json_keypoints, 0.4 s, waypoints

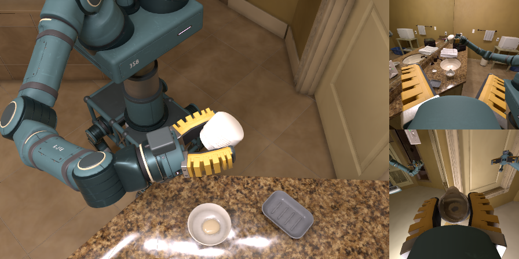R 653 -296 422, 46 88 14, -89 46 -1, 49. L 539 197 470, 18 -98 -7, -98 -18 -11, 87. Camera 834 -550 890, -39 42 -82, 72 70 2
{"right": {"points": [598.0, -401.1, 405.2, 683.6, -311.7, 422.6, 622.1, -279.6, 421.8]}, "left": {"points": [517.3, 314.5, 478.6, 487.1, 187.4, 464.7, 591.7, 206.3, 476.2]}}

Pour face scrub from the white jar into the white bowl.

{"right": {"points": [599.7, -403.9, 201.9, 681.2, -312.9, 220.6, 628.5, -285.2, 220.6]}, "left": {"points": [518.3, 312.9, 478.3, 488.2, 185.8, 464.3, 592.9, 204.7, 475.7]}}
